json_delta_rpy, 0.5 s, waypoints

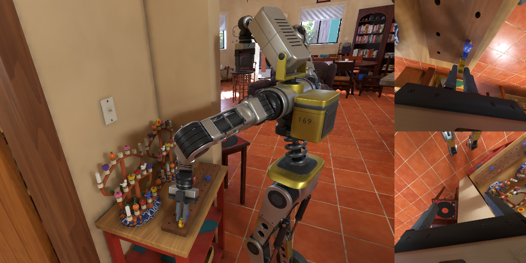R 328 -97 1329, 0 0 -100, 0 100 0, 110. L 201 491 826, -19 38 -91, -89 -45 0, 15. Base. Camera -334 864 1456, 68 -62 -38, -69 -72 -6

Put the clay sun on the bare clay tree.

{"right": {"position": {"x": -0.3, "y": -0.2, "z": 0.1}}, "left": {"position": {"x": -0.1, "y": 0.2, "z": -18.3}, "rotation": {"roll": 0.0, "pitch": -0.1, "yaw": 0.0}}}
